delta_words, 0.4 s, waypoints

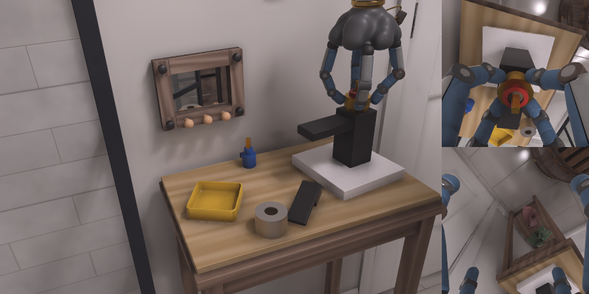R 611 318 769, 0 100 0, -88 0 -48, 195, tips 0 -110 179, 109 0 179, 0 109 179, -109 0 179. L 269 291 748, 0 100 0, 98 0 -20, 47, tips 0 34 179, 33 0 178, 0 -33 179, -34 0 178. Base. Camera 485, -3 46 89, 100 7 0

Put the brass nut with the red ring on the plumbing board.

R right 0m500500500 L up 1 ccw 46 close 15t500490496i484499493m500516493r515501493 B500500500
